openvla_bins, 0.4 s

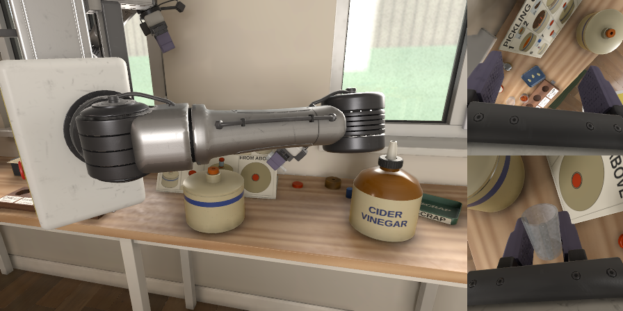R 130 19 894, -59 65 48, 36 -32 88, 33. L -220 -359 945, 39 83 39, 26 31 -91, 94. Base. Camera 466, -3 -94 -33

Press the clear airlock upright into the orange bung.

83 106 103 150 118 182 73 128 128 128 128 128 128 254 128 128 128
